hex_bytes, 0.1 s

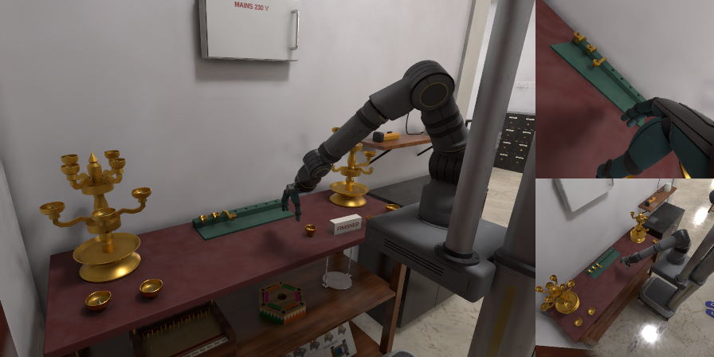R 80 415 901, 0 100 0, -42 0 91, 66, tips 13 0 105, 20 79 106, 5 78 105. Base. Camera 523, 0 32 95, 100 -1 0

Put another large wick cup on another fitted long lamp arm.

8E378B8518008008002E9800800800800800800800800800800800800
